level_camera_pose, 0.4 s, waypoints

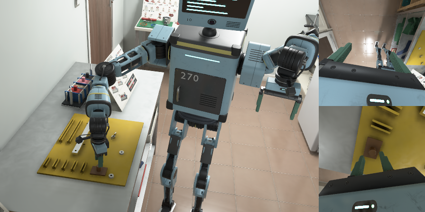R -206 1051 1146, -1 100 0, -42 -1 91, 43. L 463 624 988, 0 100 0, -94 0 33, 110. Base. Camera 1130, 4 54 84, 100 -7 0
R449763536499600500458499591043 L616656497500600500406500533110 B500500500

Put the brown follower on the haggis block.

R448773537500600501458499591043 B501500500
